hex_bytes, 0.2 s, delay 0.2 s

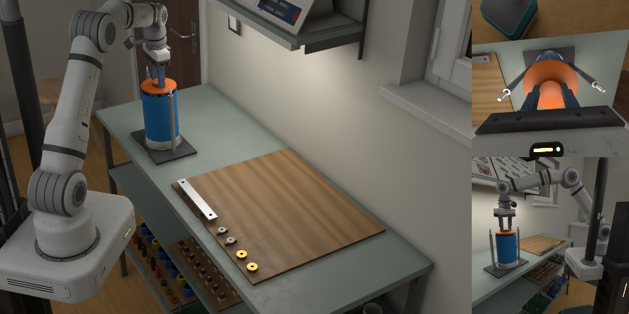R -250 855 1769, -1 100 1, -50 -1 86, 42. Base. Camera 1099, 0 54 84, 100 0 0

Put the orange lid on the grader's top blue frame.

80180084C800800800B3E800800800
